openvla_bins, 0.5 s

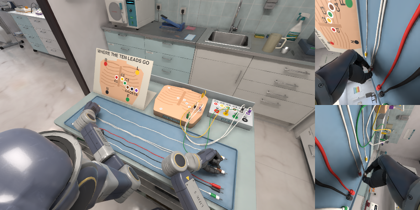R 250 266 555, 73 66 15, 44 -64 63, 0, tips 15 36 124, 16 58 126, 6 44 69, -10 41 61, -21 40 55. L -411 45 792, -74 15 66, -43 64 -63, 1, tips 14 -35 124, 16 -58 125, 6 -44 71, -10 -40 64, -22 -39 57. Base. Camera 618, 0 -70 -71

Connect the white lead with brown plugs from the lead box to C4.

128 134 135 128 128 128 0 128 127 128 128 128 128 128 128 128 128 128 128 128 128 128 128 128 128 128 128 128 0 128 128 128 128 128 128 128 128 128 128 128 128 128 128 128 128 128 128
